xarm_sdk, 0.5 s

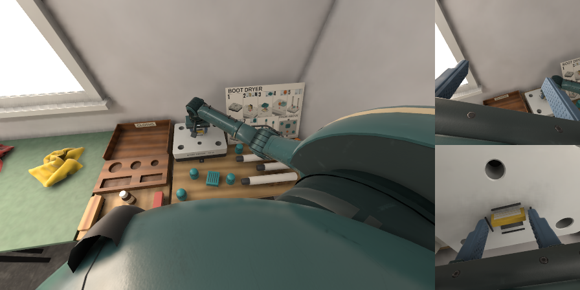R 611 -244 875, 30 -12 -95, 41 91 1, 60. L 424 145 1418, 80 -57 -18, -59 -71 -38, 110. Base. Head -32 50. Camera 95 -40 1418, 54 -33 -77, -52 -85 0
right.set_servo_cartesian([610.9, -243.6, 875.4, 179.1, 19.0, 155.7])
right.set_gripper_position(463)
left.set_servo_cartesian([423.9, 144.5, 1418.3, -115.2, -65.1, -102.3])
left.set_gripper_position(850)
base.move(0.0, 0.0, 0.0)
head.move(-31.6, 50.4)

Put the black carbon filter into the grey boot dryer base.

right.set_servo_cartesian([549.6, -305.8, 902.1, 179.0, 19.2, 140.2])
left.set_servo_cartesian([423.6, 144.3, 1418.5, -115.1, -65.1, -102.3])
base.move(-0.1, 0.1, 0.0)
